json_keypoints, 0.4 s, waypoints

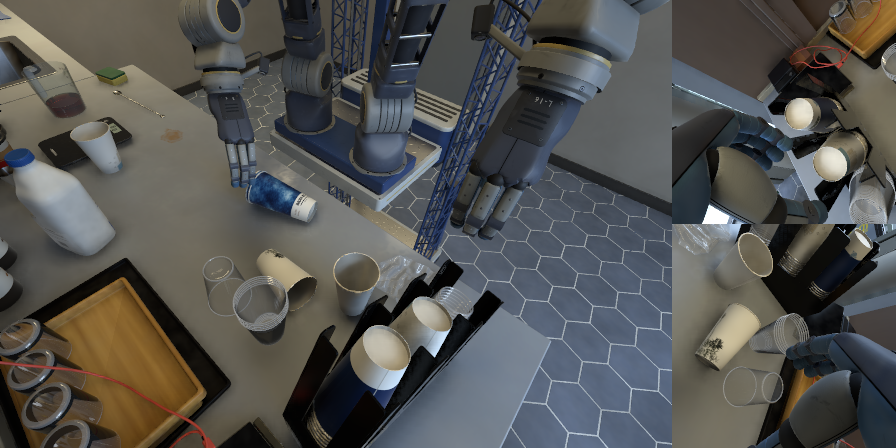R 602 93 258, 13 -20 -97, 34 93 -15, 81, tips 13 -14 101, 18 93 102, 3 94 104, -11 94 100. L 558 485 396, -14 -3 -99, -98 -13 14, 50, tips 12 -8 104, 18 -71 105, 3 -71 105, -11 -71 102. Camera 846 536 637, -50 -42 -75, -67 74 3
{"right": {"points": [586.4, 117.4, 374.8, 584.7, 46.2, 265.9, 618.6, 139.7, 250.7], "thumb": [12.6, -14.4, 101.2], "index": [17.7, 92.9, 101.9], "middle": [3.3, 93.6, 103.5], "ring": [-10.6, 94.0, 100.0]}, "left": {"points": [575.1, 488.6, 514.5, 523.8, 480.7, 400.8, 592.8, 489.6, 390.7], "thumb": [12.3, -7.7, 104.2], "index": [17.6, -70.6, 105.2], "middle": [3.1, -70.5, 105.1], "ring": [-10.7, -70.9, 101.9]}}

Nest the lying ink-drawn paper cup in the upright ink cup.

{"right": {"points": [578.0, 145.5, 347.8, 598.4, 70.5, 243.5, 603.1, 168.7, 222.2], "thumb": [12.8, -14.5, 100.6], "index": [17.6, 93.1, 101.8], "middle": [3.3, 93.5, 102.8], "ring": [-10.6, 93.4, 99.8]}, "left": {"points": [536.2, 528.3, 513.5, 484.6, 520.3, 399.8, 553.8, 529.3, 389.6], "thumb": [12.4, -7.7, 104.2], "index": [17.5, -70.8, 105.2], "middle": [3.8, -70.2, 105.2], "ring": [-10.7, -71.1, 101.9]}}
